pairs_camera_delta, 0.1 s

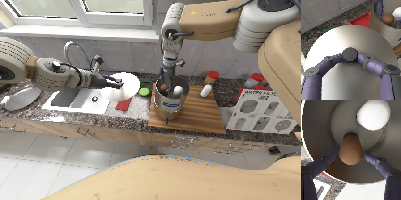R 84 -81 565, -1 58 82, 37 76 -53, 53, tips 0 -36 146, 0 34 146. L -151 -84 473, 47 -8 88, 77 52 -37, 20, tips 0 17 145, 0 -19 145. Base. Head -7 54. Camera 707, 0 -58 -81

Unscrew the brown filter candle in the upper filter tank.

R: position x=+1 y=+2 z=+3 rotation rx=-0.1 ry=+17.1 rz=+24.0 grip=+1 thumb thumb_x=+0 thumb_y=+0 thumb_z=+0 index index_x=+0 index_y=+0 index_z=+0 | L: position x=+0 y=+0 z=+0 grip=-15 thumb thumb_x=+0 thumb_y=-28 thumb_z=-14 index index_x=+0 index_y=+41 index_z=-25 | base forward=+0 left=+0 turn_left=+0.0
